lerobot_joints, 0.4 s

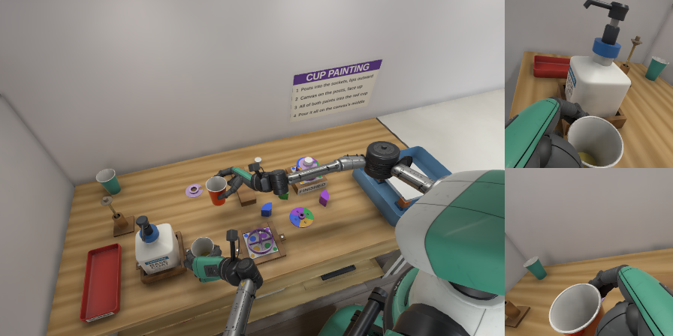R joints 93 25 -88 84 22 -43 139, 717 49 139, 43 75 -50, 87 -49 1, 54, tips 15 11 125, 24 80 125, 6 79 125, -10 43 55, -22 42 51. L joints 105 59 -113 118 18 -68 162, 615 217 66, 67 -37 -64, -50 -87 -1, 54, tips 15 -11 125, 23 -80 126, 6 -80 126, -10 -40 64, -21 -39 58. Torso joints 179. Base. Camera 220 387 848, 48 -49 -72, -73 -68 -3
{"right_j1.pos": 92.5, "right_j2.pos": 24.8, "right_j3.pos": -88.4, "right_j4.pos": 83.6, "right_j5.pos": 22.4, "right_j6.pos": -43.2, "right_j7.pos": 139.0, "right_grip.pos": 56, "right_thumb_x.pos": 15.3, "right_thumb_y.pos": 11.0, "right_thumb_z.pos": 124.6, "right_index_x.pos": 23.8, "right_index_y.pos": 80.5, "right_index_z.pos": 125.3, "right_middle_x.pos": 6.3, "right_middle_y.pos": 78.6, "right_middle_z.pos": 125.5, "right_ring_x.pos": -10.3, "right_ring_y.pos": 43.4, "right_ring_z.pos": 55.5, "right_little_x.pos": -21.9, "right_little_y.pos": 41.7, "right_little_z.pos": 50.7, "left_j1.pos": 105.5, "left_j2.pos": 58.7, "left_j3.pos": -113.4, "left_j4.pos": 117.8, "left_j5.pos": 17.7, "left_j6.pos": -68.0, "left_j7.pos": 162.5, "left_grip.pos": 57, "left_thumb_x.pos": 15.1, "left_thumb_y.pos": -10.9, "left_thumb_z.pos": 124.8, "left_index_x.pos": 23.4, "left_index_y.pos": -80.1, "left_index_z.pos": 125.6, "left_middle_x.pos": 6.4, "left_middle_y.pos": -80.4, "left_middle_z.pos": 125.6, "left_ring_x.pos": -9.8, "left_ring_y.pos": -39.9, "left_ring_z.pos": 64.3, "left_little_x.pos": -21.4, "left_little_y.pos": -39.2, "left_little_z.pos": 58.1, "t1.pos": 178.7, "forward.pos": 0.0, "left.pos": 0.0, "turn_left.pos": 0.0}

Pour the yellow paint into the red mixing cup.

{"right_j1.pos": 95.4, "right_j2.pos": 29.2, "right_j3.pos": -87.4, "right_j4.pos": 92.3, "right_j5.pos": 28.9, "right_j6.pos": -42.8, "right_j7.pos": 133.5, "right_grip.pos": 40, "right_thumb_x.pos": 15.9, "right_thumb_y.pos": 19.5, "right_thumb_z.pos": 124.2, "right_index_x.pos": 23.5, "right_index_y.pos": 76.3, "right_index_z.pos": 125.1, "right_middle_x.pos": 6.1, "right_middle_y.pos": 74.4, "right_middle_z.pos": 125.0, "right_ring_x.pos": -10.6, "right_ring_y.pos": 43.7, "right_ring_z.pos": 55.2, "right_little_x.pos": -21.4, "right_little_y.pos": 41.6, "right_little_z.pos": 50.7, "left_j1.pos": 110.4, "left_j2.pos": 61.9, "left_j3.pos": -108.8, "left_j4.pos": 120.7, "left_j5.pos": 24.3, "left_j6.pos": -68.2, "left_j7.pos": 153.5, "left_grip.pos": 39, "left_thumb_x.pos": 15.1, "left_thumb_y.pos": -19.9, "left_thumb_z.pos": 123.8, "left_index_x.pos": 23.4, "left_index_y.pos": -75.1, "left_index_z.pos": 124.5, "left_middle_x.pos": 6.4, "left_middle_y.pos": -74.4, "left_middle_z.pos": 124.6, "left_ring_x.pos": -9.8, "left_ring_y.pos": -39.9, "left_ring_z.pos": 60.4, "left_little_x.pos": -20.4, "left_little_y.pos": -40.2, "left_little_z.pos": 55.1, "t1.pos": 178.7, "forward.pos": 0.0, "left.pos": 0.0, "turn_left.pos": 0.0}
